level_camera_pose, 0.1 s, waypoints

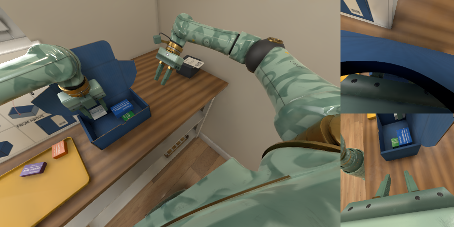R -46 318 428, -45 80 -41, -68 -1 73, 37. L -287 352 276, -8 99 8, 74 1 68, 49. Base. Camera 1243, 0 80 60, 100 0 0
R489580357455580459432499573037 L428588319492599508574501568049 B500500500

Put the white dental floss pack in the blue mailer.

R488580357455580459432500574038 L428595319492599508575500566043
